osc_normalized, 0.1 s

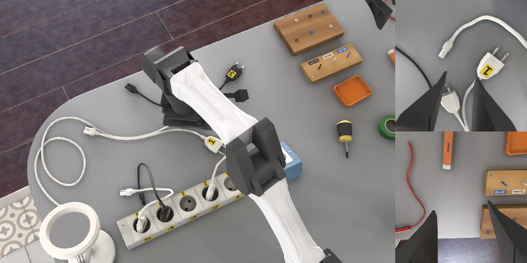R 397 -293 122, 1 3 -100, 4 100 3, 75. L 489 221 52, -8 -21 -97, -66 74 -10, 42. Camera 142 584 1082, 30 -28 -91, -63 -77 3

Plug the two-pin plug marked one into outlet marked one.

[0.000, 0.000, 0.000, 0.000, 0.000, 0.000, -1.00, -0.025, 0.070, -0.022, -0.036, 0.034, 0.035, -0.11]
